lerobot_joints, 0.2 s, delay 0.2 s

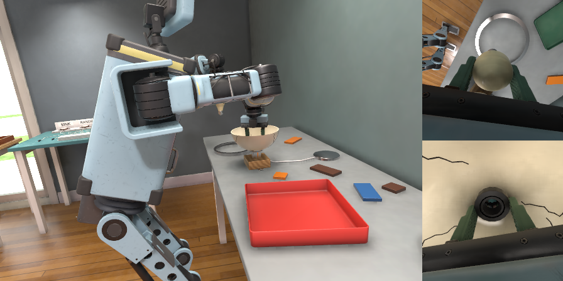R joints 113 -7 -104 74 -84 77 -158, 461 106 108, 0 0 -100, 84 -54 0, 53. L joints 131 77 -94 117 -79 101 -37, 396 396 269, -1 0 -100, 98 22 -1, 55. Torso joints 445. Base. Camera 26 -936 438, 21 94 -26, 96 -25 -10
{"right_j1.pos": 113.4, "right_j2.pos": -6.7, "right_j3.pos": -103.8, "right_j4.pos": 73.6, "right_j5.pos": -84.4, "right_j6.pos": 77.1, "right_j7.pos": -157.9, "right_grip.pos": 48, "left_j1.pos": 130.9, "left_j2.pos": 77.0, "left_j3.pos": -94.0, "left_j4.pos": 116.7, "left_j5.pos": -79.2, "left_j6.pos": 101.3, "left_j7.pos": -36.5, "left_grip.pos": 50, "t1.pos": 445.3, "forward.pos": 0.0, "left.pos": 0.0, "turn_left.pos": 0.0}

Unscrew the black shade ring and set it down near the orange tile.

{"right_j1.pos": 113.5, "right_j2.pos": -6.4, "right_j3.pos": -104.0, "right_j4.pos": 73.9, "right_j5.pos": -84.9, "right_j6.pos": 76.7, "right_j7.pos": -157.3, "right_grip.pos": 58, "left_j1.pos": 131.0, "left_j2.pos": 77.0, "left_j3.pos": -94.0, "left_j4.pos": 116.7, "left_j5.pos": -79.1, "left_j6.pos": 101.3, "left_j7.pos": -36.5, "left_grip.pos": 46, "t1.pos": 445.3, "forward.pos": 0.1, "left.pos": -0.1, "turn_left.pos": 0.0}
